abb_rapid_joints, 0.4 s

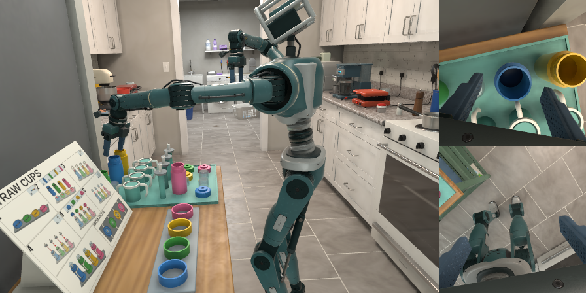R joints 128 46 -92 121 -54 98 -104, 316 -156 371, 0 0 -100, 0 -100 0, 110. L joints 90 39 -100 51 -88 65 13, 664 371 149, 31 1 -95, 0 -100 -1, 72. Torso joints 471. Base. Camera -205 1281 522, 38 -87 -30, -92 -39 -3
T_ROB_R: MoveAbsJ [127.7,46.4,-92.0,120.6,-54.4,98.1,-103.6], vmax, fine, tool0;
T_ROB_R: g_MoveTo 110.0;
T_ROB_L: MoveAbsJ [90.1,38.9,-99.6,50.6,-88.2,65.1,12.6], vmax, fine, tool0;
T_ROB_L: g_MoveTo 72.0;
Set_torso [470.9];
Set_base [0.0,0.0,0.0];

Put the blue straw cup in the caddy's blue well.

T_ROB_L: MoveAbsJ [84.7,36.0,-99.1,45.6,-87.7,60.7,10.6], vmax, fine, tool0;
Set_base [-0.2,0.2,0.0];
